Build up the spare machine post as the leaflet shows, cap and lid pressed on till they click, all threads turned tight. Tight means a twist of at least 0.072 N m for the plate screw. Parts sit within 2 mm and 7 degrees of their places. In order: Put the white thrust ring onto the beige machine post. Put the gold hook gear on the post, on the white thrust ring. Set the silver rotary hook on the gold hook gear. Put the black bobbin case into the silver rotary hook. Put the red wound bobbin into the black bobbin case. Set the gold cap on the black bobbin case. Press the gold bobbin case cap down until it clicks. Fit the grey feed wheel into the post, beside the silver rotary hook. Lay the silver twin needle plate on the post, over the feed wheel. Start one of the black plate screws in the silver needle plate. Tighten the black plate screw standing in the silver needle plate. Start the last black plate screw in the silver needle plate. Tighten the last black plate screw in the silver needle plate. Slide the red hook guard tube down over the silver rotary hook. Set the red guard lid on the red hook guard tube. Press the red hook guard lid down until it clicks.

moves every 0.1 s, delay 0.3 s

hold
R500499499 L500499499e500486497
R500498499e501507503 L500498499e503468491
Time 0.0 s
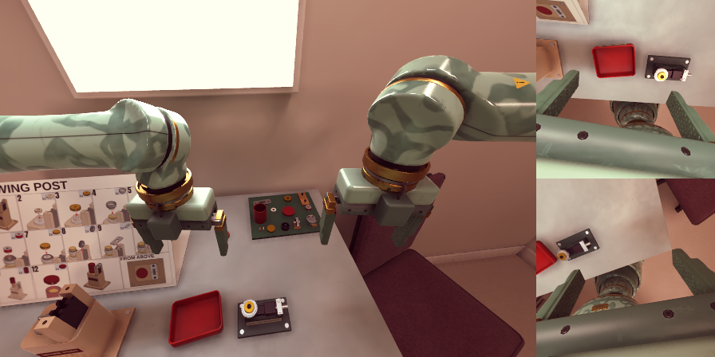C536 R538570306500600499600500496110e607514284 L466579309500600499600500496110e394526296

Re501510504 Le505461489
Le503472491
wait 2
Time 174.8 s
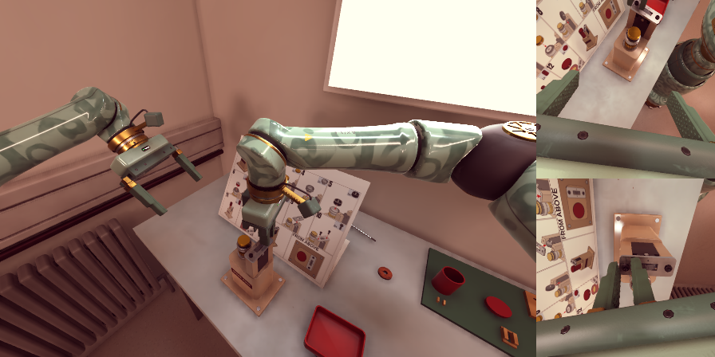C536 R499590322500600499479499402015e570530306 L454571340562575478466500406110e384544290

R500499500500445500500e500495499
R500499499500445499500
R500500499500445499500
R500499499500445500500
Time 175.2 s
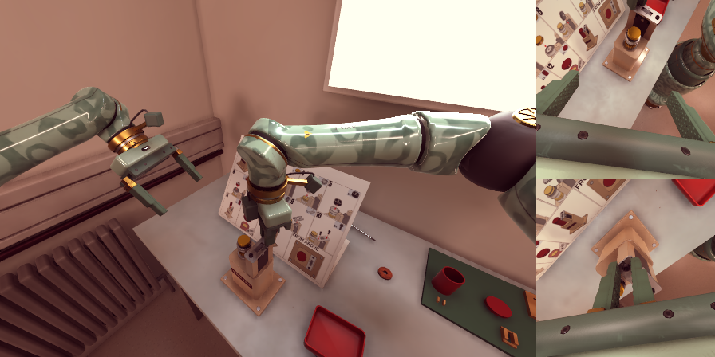C536 R499590322499600500546500411015e570527305 L454571340562575478466500406110e384544290

R500499499500445500500
R501500500500445500500
R500500500500445500500
R500499500500445500500
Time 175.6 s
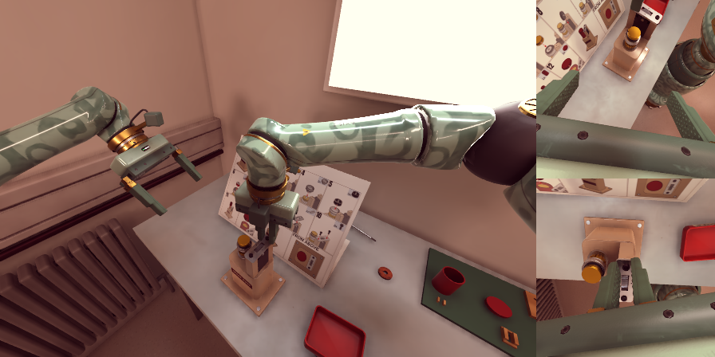C536 R499590322499600500598500479015e569523304 L454571340562575478466500406110e384544290

R500499499500456499500
R500499499500477499500
hold
hold
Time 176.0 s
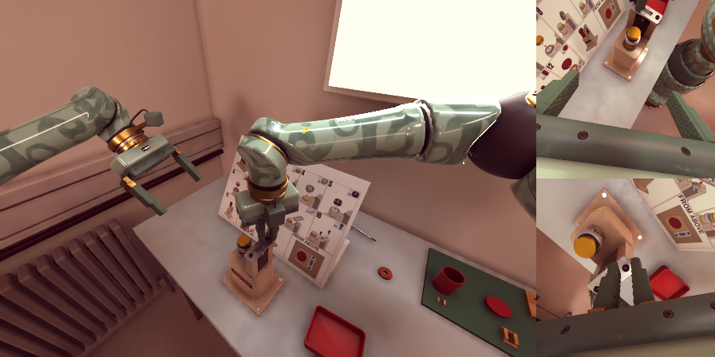C536 R499590322499600499589501545015e569521304 L454571340562575478466500406110e384544290

hold
hold
hold
R501500499
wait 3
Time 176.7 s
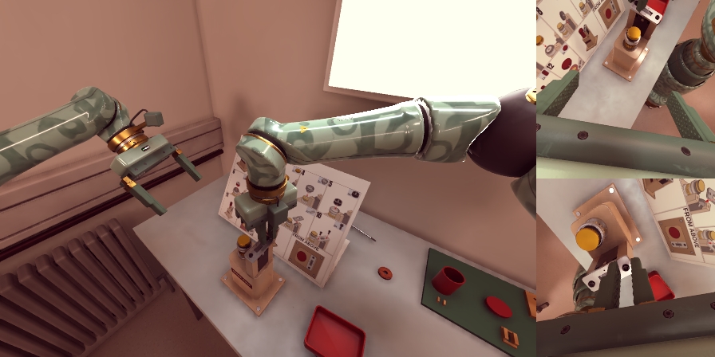C536 R499590322500600499583500555015e568521304 L454571340562575478466500406110e384544290

R500499499500500501485
hold
hold
hold
R500499500500512500500
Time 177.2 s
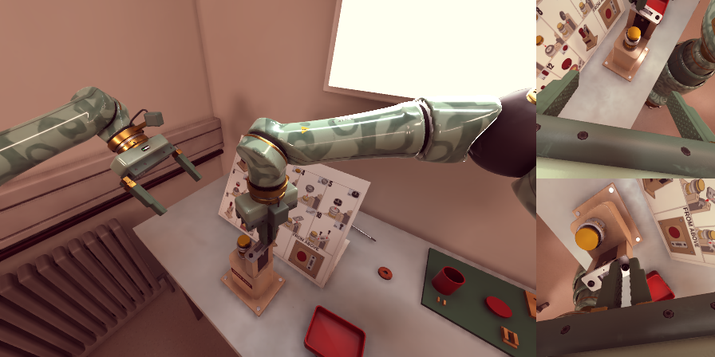C536 R499590322499600499583501555008e569521304 L454571340562575478466500406110e385544290

R500499500500533500500e502505501
R500499500500548500500
R500499500500554500500
R500499500500555500500
